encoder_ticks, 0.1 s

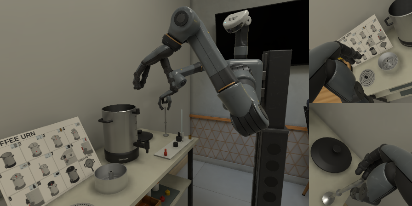R joints 69 85 -73 120 -121 58 -116, 519 -197 209, 1 0 -100, 100 -2 1, 28, tips 17 25 124, 26 69 124, 6 69 124, -13 40 67. L joints -11 65 65 126 87 -111 12, 342 501 457, 0 0 -100, -100 0 0, 96, tips 17 13 122, 29 -106 123, 6 -107 125, -18 -107 121. Torso joints 672. Base. Camera 116 1163 539, 33 -92 -20, -94 -33 -3
2831,3014,1217,3415,666,2706,733,28,17,25,124,26,69,124,6,69,124,-13,40,67,1925,2783,2785,3483,3033,786,2185,96,17,13,122,29,-106,123,6,-107,125,-18,-107,121,672,0,0,2048

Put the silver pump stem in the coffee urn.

2831,3014,1217,3415,666,2706,734,18,17,30,123,26,65,124,6,65,124,-13,40,66,1925,2783,2785,3483,3033,786,2185,96,17,13,122,29,-106,123,6,-107,125,-18,-107,121,672,0,0,2048
